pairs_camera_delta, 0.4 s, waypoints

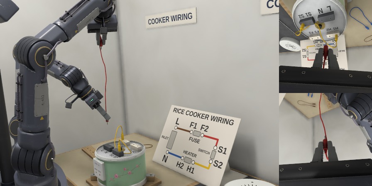R -155 -207 1199, -14 55 82, -97 10 -24, 10. L -139 101 1270, 62 75 25, -24 -13 96, 12. Base. Camera 606, -7 -98 -17

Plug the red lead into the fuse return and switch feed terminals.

R: position x=+2 y=+3 z=+0 rotation rx=-0.3 ry=-0.2 rz=+0.0 grip=-10 | L: position x=+0 y=+0 z=-1 grip=-12 | base forward=+0 left=+0 turn_left=+0.0
